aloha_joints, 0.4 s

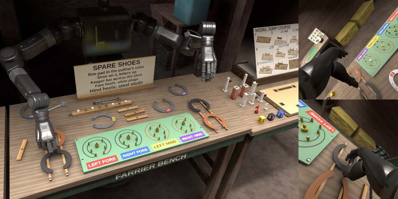R joints 57 64 -73 86 59 -42 30, 535 -400 46, 0 0 -100, 100 3 0, 34, tips 15 23 124, 24 71 125, 6 71 125, -10 40 66, -22 39 60. L joints 57 50 -19 94 65 -96 1, 515 361 303, 0 0 -100, -94 33 0, 96, tips 15 12 123, 21 -106 124, 4 -106 125, -13 -107 122, -28 -104 102. Torso joints 380. Base. Camera 1404 -367 920, -72 36 -59, 40 91 7
[0.995, 0.881, -0.330, 1.634, 1.133, -1.671, 0.016, 1.00, 0.015, 0.012, 0.123, 0.021, -0.106, 0.124, 0.004, -0.106, 0.125, -0.013, -0.107, 0.122, -0.028, -0.104, 0.102, 1.001, 1.111, -1.278, 1.502, 1.021, -0.738, 0.520, 0.35, 0.015, 0.023, 0.124, 0.024, 0.071, 0.125, 0.006, 0.071, 0.125, -0.010, 0.040, 0.066, -0.022, 0.039, 0.060, 0.380, 0.000, 0.000, 0.000]

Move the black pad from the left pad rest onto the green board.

[0.997, 0.881, -0.331, 1.633, 1.134, -1.673, 0.016, 1.00, 0.015, 0.012, 0.123, 0.021, -0.106, 0.124, 0.004, -0.106, 0.125, -0.013, -0.107, 0.122, -0.028, -0.104, 0.102, 0.984, 1.084, -1.335, 1.452, 0.991, -0.663, 0.549, 0.35, 0.015, 0.023, 0.124, 0.024, 0.071, 0.125, 0.006, 0.071, 0.125, -0.010, 0.040, 0.066, -0.021, 0.039, 0.060, 0.379, 0.000, 0.000, 0.000]
